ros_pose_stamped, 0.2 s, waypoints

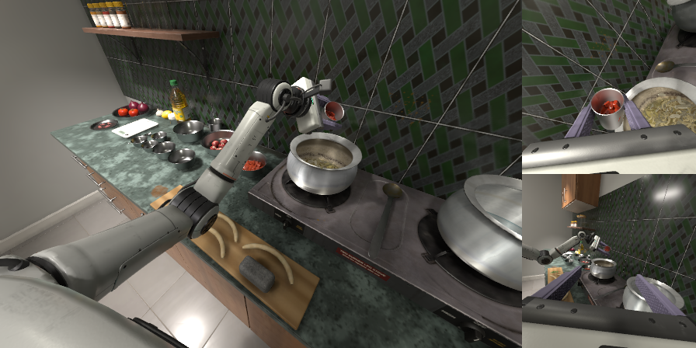R 307 -341 365, 74 67 -7, 67 -74 0, 128. L 741 44 315, 78 -49 -40, -62 -44 -65, 57. Base. Head 23 40. Camera 148 33 548, 70 30 -64, 39 -92 0
right_pose: {position: {x: 0.3066, y: -0.3409, z: 0.3648}, orientation: {x: -0.682, y: -0.263, z: -0.637, w: 0.243}}
right_gripper: {position: 0.1280}
left_pose: {position: {x: 0.7408, y: 0.0444, z: 0.3149}, orientation: {x: -0.654, y: 0.523, z: -0.542, w: 0.063}}
left_gripper: {position: 0.0571}
base: {forward: 0.0000, left: 0.0000, turn_left: 0.000}
head: {pan: 0.404, tilt: 0.701}

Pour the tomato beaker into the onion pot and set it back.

right_pose: {position: {x: 0.3066, y: -0.3408, z: 0.3649}, orientation: {x: -0.682, y: -0.263, z: -0.637, w: 0.243}}
left_pose: {position: {x: 0.7407, y: 0.0447, z: 0.3148}, orientation: {x: -0.655, y: 0.523, z: -0.542, w: 0.063}}
left_gripper: {position: 0.0538}
base: {forward: -0.0002, left: 0.0000, turn_left: 0.000}
